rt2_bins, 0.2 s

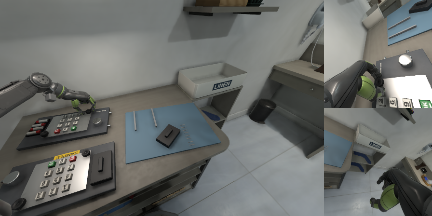R 350 -383 236, -1 0 -100, 100 0 -1, 28, tips 15 17 124, 15 77 125, 6 43 74, -10 40 66, -21 39 60. L 497 493 45, -1 0 -100, -77 64 1, 28, tips 16 -25 124, 23 -68 125, 6 -68 125, -10 -41 57, -22 -41 51. Base. Head 10 41. Camera 103 16 471, 75 13 -65, 18 -98 0

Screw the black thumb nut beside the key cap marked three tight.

0 128 128 128 128 128 128 179 128 128 128 128 128 128 128 128 128 128 128 128 128 128 128 128 128 128 128 128 193 176 128 128 128 127 128 128 129 127 128 128 128 131 128 128 131 128 128 128 128 128
